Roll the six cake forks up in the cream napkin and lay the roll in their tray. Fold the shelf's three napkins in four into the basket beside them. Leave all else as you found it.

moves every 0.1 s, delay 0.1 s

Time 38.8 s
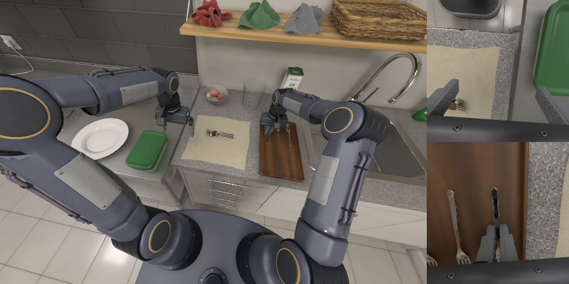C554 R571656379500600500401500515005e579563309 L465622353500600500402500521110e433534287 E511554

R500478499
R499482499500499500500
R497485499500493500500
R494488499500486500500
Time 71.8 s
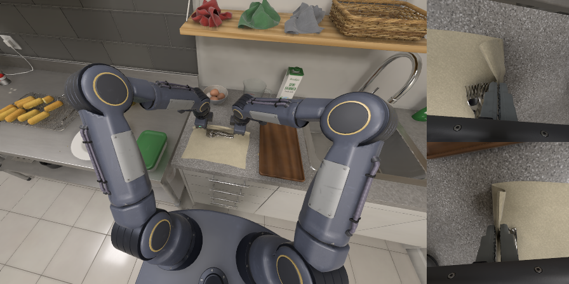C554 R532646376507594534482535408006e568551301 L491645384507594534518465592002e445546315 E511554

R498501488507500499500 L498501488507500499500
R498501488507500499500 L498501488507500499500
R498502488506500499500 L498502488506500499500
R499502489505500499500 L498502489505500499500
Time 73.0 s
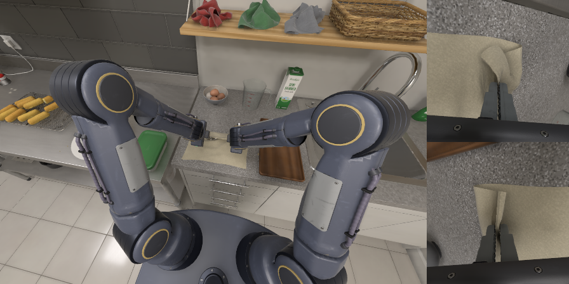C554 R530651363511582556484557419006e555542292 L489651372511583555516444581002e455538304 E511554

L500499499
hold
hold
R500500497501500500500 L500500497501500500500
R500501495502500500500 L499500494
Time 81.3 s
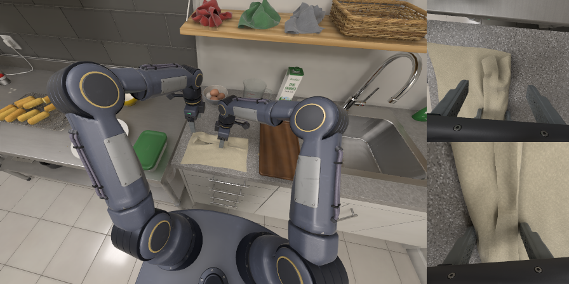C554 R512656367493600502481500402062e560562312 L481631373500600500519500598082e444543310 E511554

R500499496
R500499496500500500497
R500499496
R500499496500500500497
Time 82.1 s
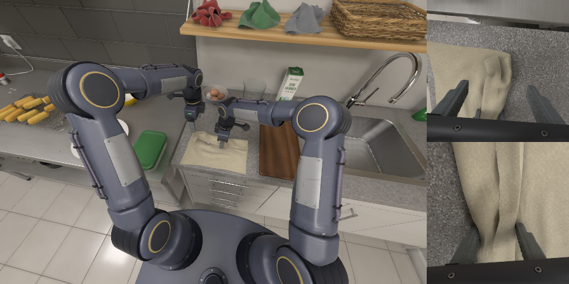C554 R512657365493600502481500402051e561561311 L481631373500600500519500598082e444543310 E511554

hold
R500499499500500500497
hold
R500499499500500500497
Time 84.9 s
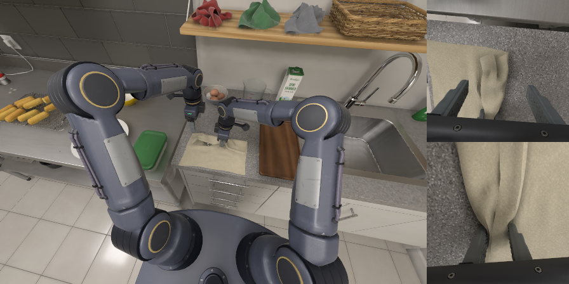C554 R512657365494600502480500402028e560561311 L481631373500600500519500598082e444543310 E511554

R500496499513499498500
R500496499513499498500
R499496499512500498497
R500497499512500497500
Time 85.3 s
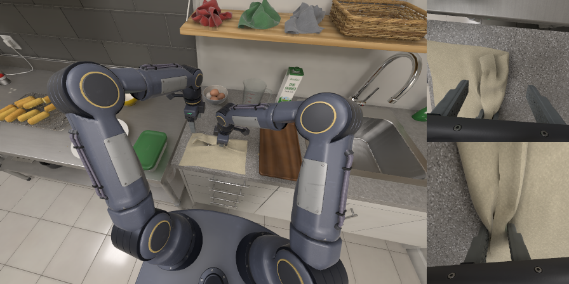C554 R512655365496598520481519404026e559555306 L481631373500600500519500598082e444543310 E511554

R501497499513500497500
R501497499514500497500
R500497499513500497497
R500497498513500497500
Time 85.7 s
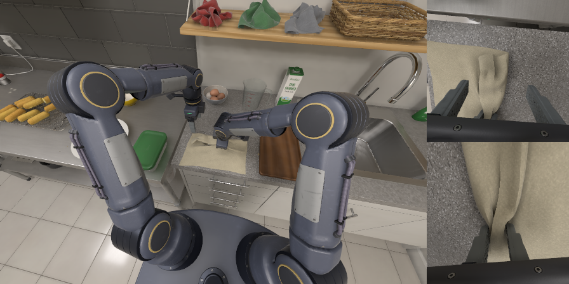C554 R512654365500592538483538409021e552548300 L481631373500600500519500598082e444543311 E511554

R500497498513501498497
R500497499513500498500
R500497499513500497497
R501497499514500497500e451500476
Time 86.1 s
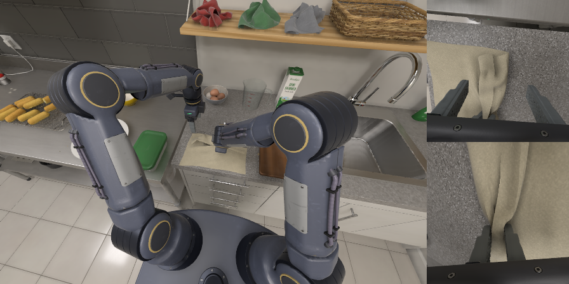C554 R512654365503584555484554418015e539544292 L481631373500600500519500598082e444543311 E511554

R501497499514500497497
R501497498513501498500e455508478
R501497499513501498497
R501497499513500498500
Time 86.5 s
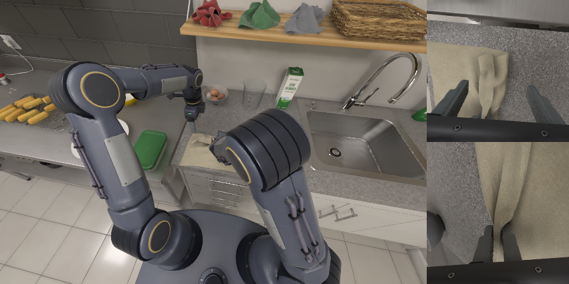C554 R512653365507571570487570430008e520545282 L482631373500600500519500598082e445543311 E511554

R501496500513500498497
R500496500513500498500e494507506
R500496499512500498500
R500495499512500498500
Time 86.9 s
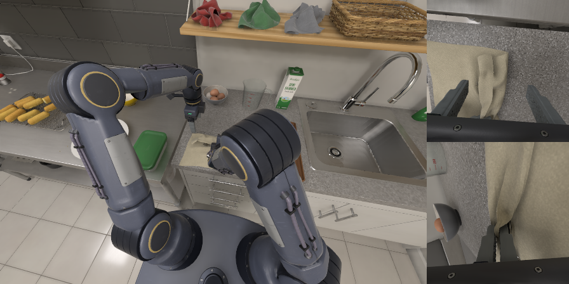C554 R512651365509557582489582444005e518547284 L481631373500600500519500598082e444543311 E511554

R500495499512500498500
R500495499511500498507
R500496499507500499500
hold
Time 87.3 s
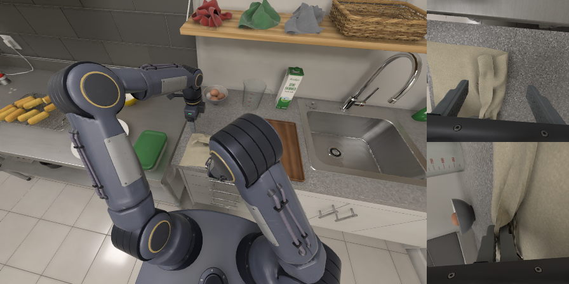C554 R512650365510543590492590458005e514551285 L482631373500600500519500598082e444543311 E511554

R501499499500500500507
hold
hold
hold
R501500499499500501510
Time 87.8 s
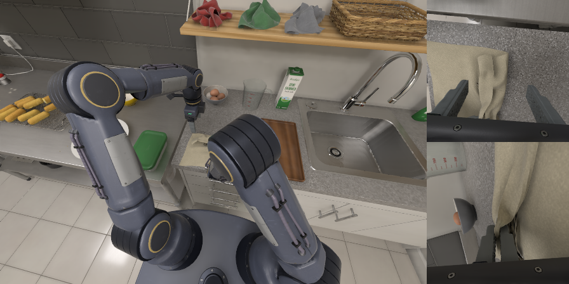C554 R512649365510542590492591458006e513551285 L482631373500600500519500598082e444543311 E511554

R501501498497499501508
R500501497496499501500
R500501496496499501506
R500501495497498502500
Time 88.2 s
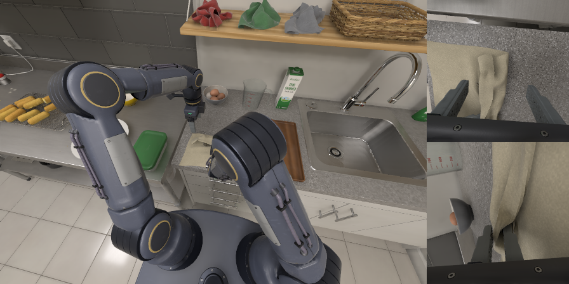C554 R512650364509546588491589454014e515550285 L482631373500600500519500598082e444543311 E511554

R500500494496498502510
R499499492495498503500
R498498488494497504500
R498495484493496504500
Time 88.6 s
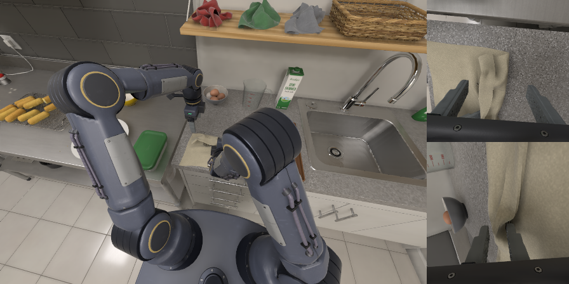C554 R511650362504552585490585449024e519547285 L482631373500600500519500598082e444543311 E511554

R497492482493496504503e518484487
R498491483493496504500e518485486
R500490486492496504503e520485487
R504490489489497504500e522485484
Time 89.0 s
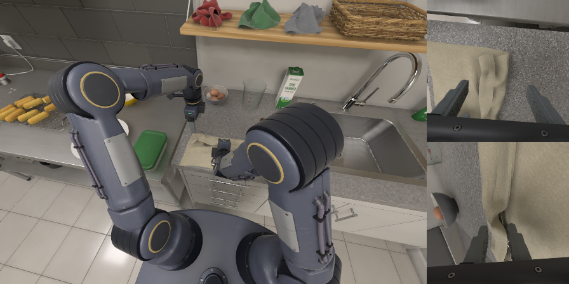C554 R510647355496561579488578439030e527541280 L482631373500600500519500598082e444543311 E511554

R507489490486499504503
R510486490484499505500
R512484489484499505500 L500499499
R514484489484499505500e470499464
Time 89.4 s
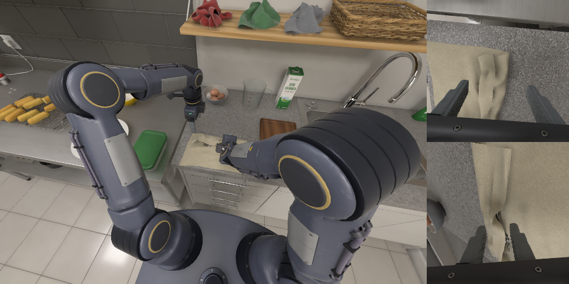C554 R513642351490575565485563424033e533535271 L481631373500600500519500598082e444543311 E511554

R513482489484499505505e471503473
R515486489484499505500e484503488
R515489488484499504500e494502498
R514493488485500502500e496502503
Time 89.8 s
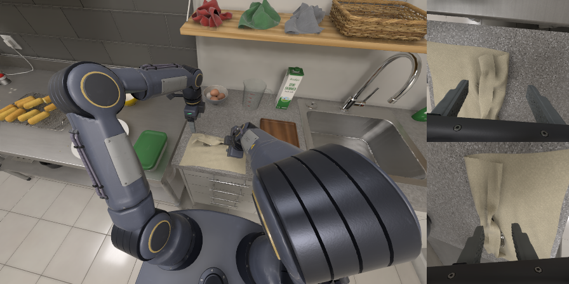C554 R519636347483587546483543411038e524535259 L481631374500600500519500598082e445543311 E511554

R512494488486501501503
R511495489486501500500
R510496489486500499500
R509497488487500499500
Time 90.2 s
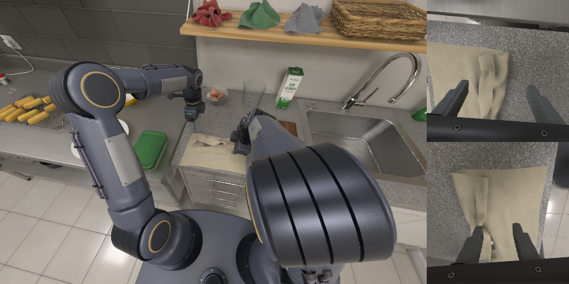C554 R524633343482595527482523405041e522536261 L481631374500600500519500598082e444543311 E511554

R509497488487501500503
R508498488487501500500
R506498489488500500500
R503499493492500500500
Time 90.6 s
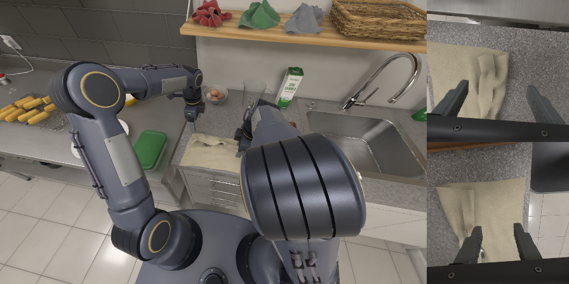C554 R527633338483598508481505402044e522537265 L481631374500600500519500598082e444543311 E511554

hold
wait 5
R500500499
hold
hold
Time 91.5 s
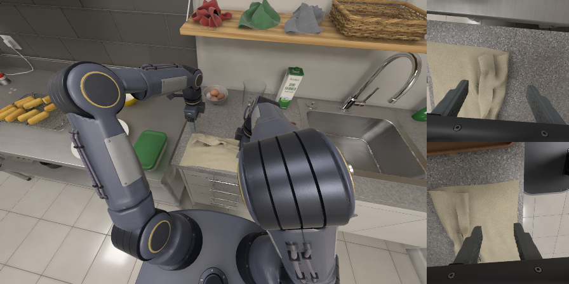C554 R528633337483598503481500402044e521538267 L481631374500600500519500598082e444543311 E511554

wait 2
R498500501501499501500
R494501506503499503500
R490502511506498506500
R486502515509498509500
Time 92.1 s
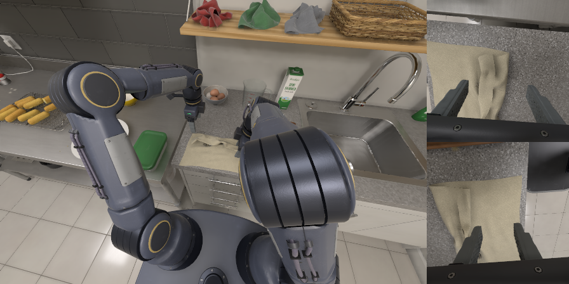C554 R526633339480598506482502402044e522538268 L481631374500600500519500598082e444543311 E511554

R482501520511498510500
R480499525513498511500
R480497529516499512500
R483495532518501512500
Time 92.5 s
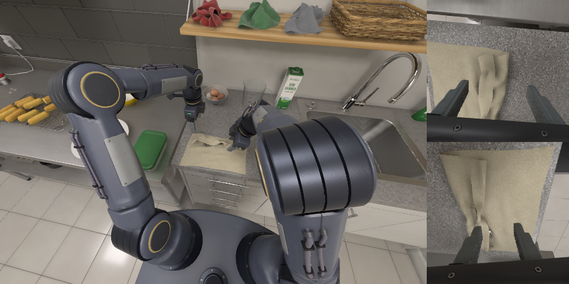C554 R518634348465591521484516403044e527537271 L481631374500600500519500598082e444543311 E511554

R487491535519504512500
R493489536519507510500
R500488536519511507500
R508488534517514504500e524498508
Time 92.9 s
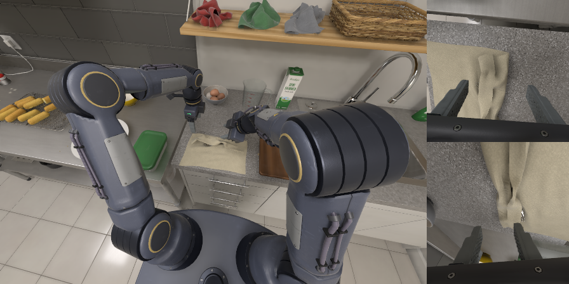C554 R513630364455576547473538412044e535536275 L481631373500600500519500598082e444543311 E511554

R515488532515516501500e527499509
R521491529512518497500e525500508
R525496522506519494500e523501508
R526502509499518492500e522502507
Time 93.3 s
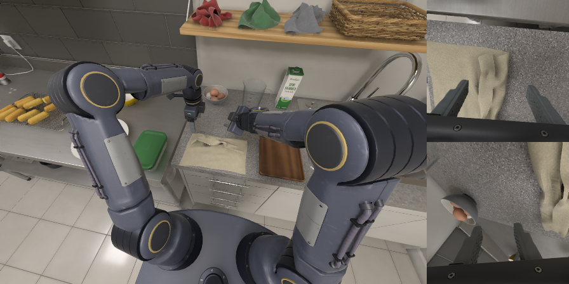C554 R520627377470565570454554430044e545535278 L481631373500600500519500598082e444543311 E511554

R526507500494516490500e520501507
R523513494489512487500e516504510
R519514495487506484500e513508515
R516513495484501483500e512510519
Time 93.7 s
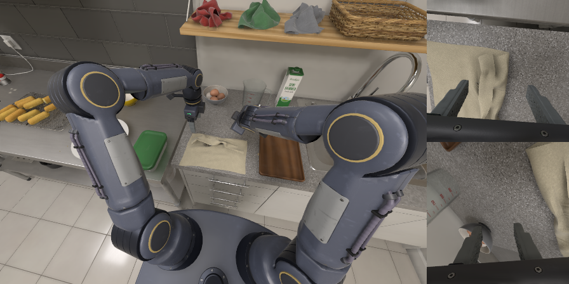C554 R530631378496575566449555434044e553536282 L481631373500600500519500598082e444543311 E511554

R513513493482498484500e512511520
R508511488481495488500
R505509484479494491500
R501506481479492494500
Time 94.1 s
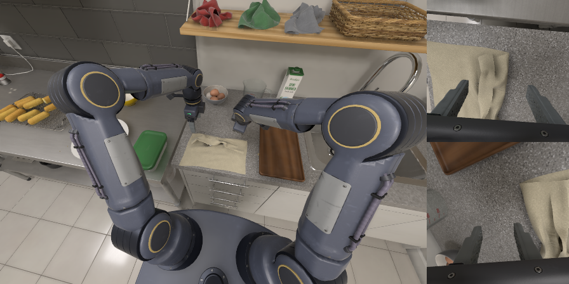C554 R534636374510589544463544418044e559541289 L481631373500600500519500598082e444543311 E511554

R498504479480491497500
R497501480481491499500e512511513
R496499481482491501500e513511513
R497497482485492503500e512509510
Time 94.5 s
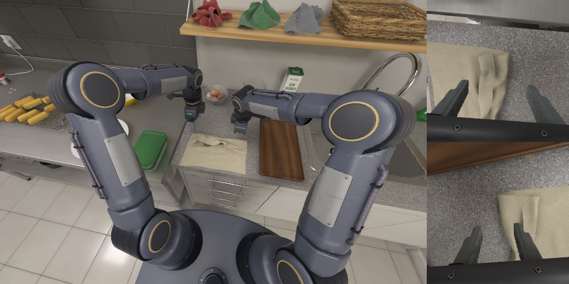C554 R533637366510598518476520405044e563545294 L481631373500600500519500598082e444543311 E511554

R497495484488494505500e511507506
R499494487491498506500e511505503
R500494491494501505500
R501496495497501503500
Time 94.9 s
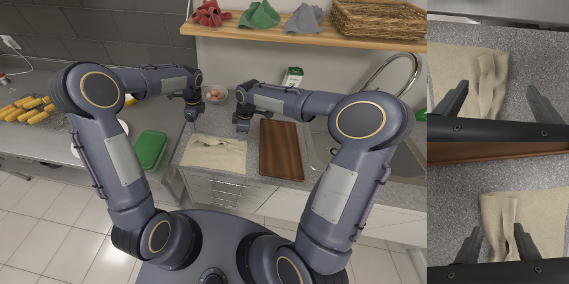C554 R532636360502600502482502402044e568547297 L481631373500600500519500598082e444543311 E511554

hold
hold
hold
R486503499500501500497
R473507498
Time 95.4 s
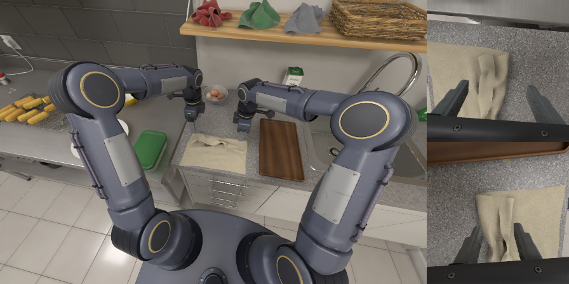C554 R532635360500600500481500402044e569547297 L481631373500600500519500598082e444543311 E511554

R469509497500500500500
R473509497
R477509498
R480510499501500501497
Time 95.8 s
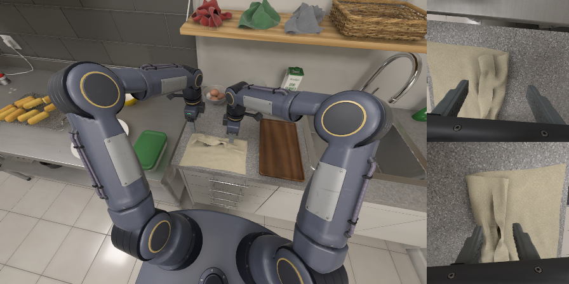C554 R521639359500600500481500402041e563549300 L481631373500600500519500598082e444543311 E511554

R483511500
R486511500500500500497
R490511501
R494511500500500500497
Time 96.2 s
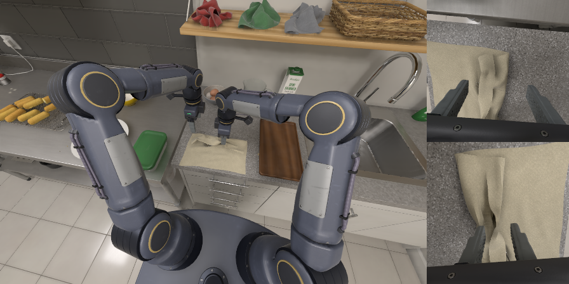C554 R513643359500600500481500402035e558552304 L481631373500600500519500598082e444543311 E511554

R497510499
R499509499500500500497
R500509499
R501509499500500500497
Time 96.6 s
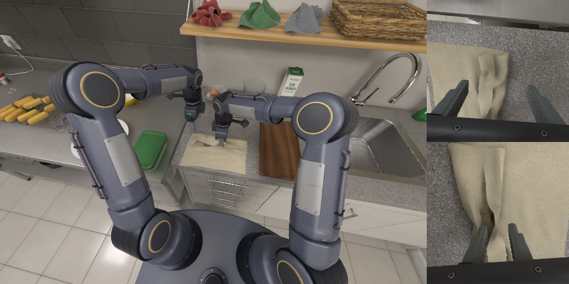C554 R511648360500600500481500402029e556554306 L481631373500600500519500598082e444543311 E511554

R501508499
R501507499501500500497
R500504499
hold
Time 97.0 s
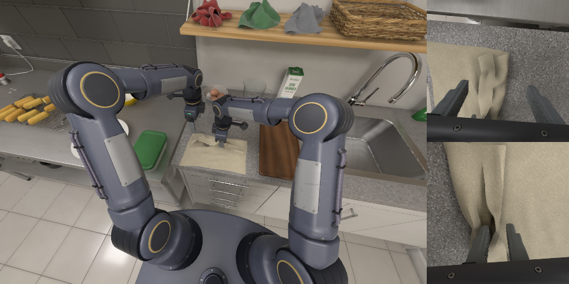C554 R511652360500600500481500402023e556556307 L481631373500600500519500598082e444543310 E511554

hold
hold
hold
R501500499500500500497
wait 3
R500499498500500501497
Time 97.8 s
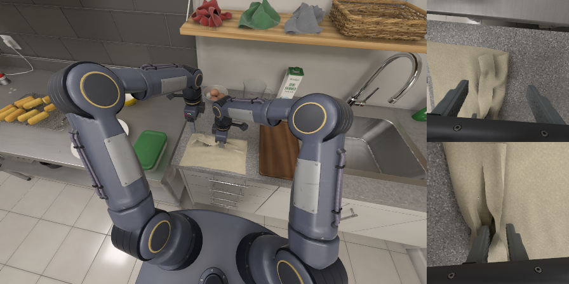C554 R511652360500600500481500402020e555556307 L481631373500600500519500598082e444543310 E511554

hold
R500499499500500500497
hold
R501499499500500500497
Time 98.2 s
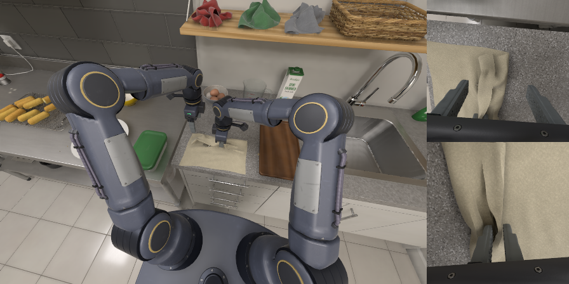C554 R511652360500600500481500402014e556556307 L481631373500600500519500598082e444543311 E511554

hold
R501499499500500500497
hold
R500500499500500500497
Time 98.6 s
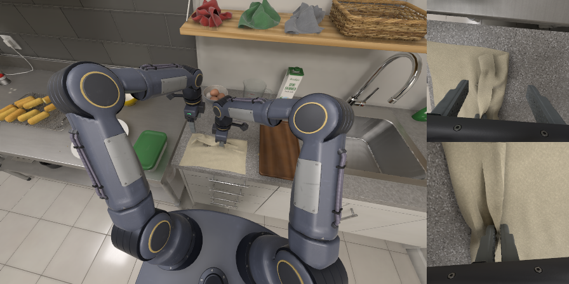C554 R511652360500600500481500402007e556556307 L481631373500600500519500598082e444543311 E511554

hold
hold
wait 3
R500494501
R499488504
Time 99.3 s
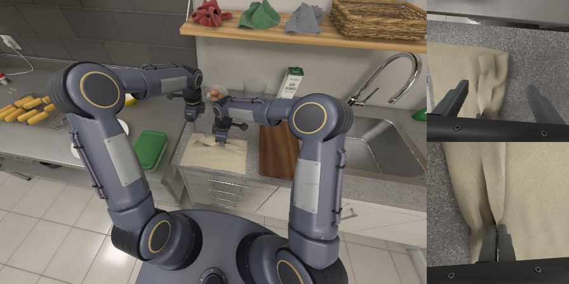C554 R511652360500600500481500402002e556556307 L481631373500600500519500598082e444543311 E511554

R498486506
R498487506
R498489506
R498489506
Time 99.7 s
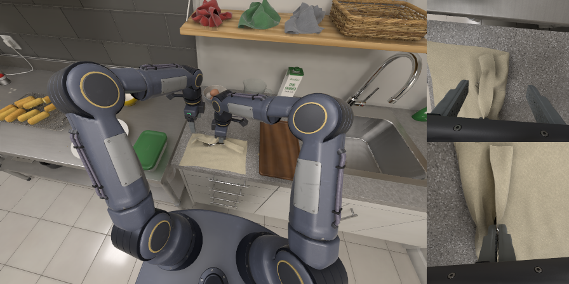C554 R511648362500600500481500402002e555555307 L481631373500600500519500598082e444543311 E511554

R499490506
R499491505
R499491506
R499491506
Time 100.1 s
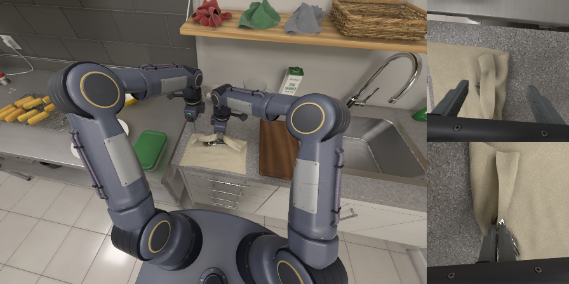C554 R510643365500600500481500402002e554556307 L481631373500600500519500598082e444543310 E511554

R499492507
R499493507
R499493507
R500494506
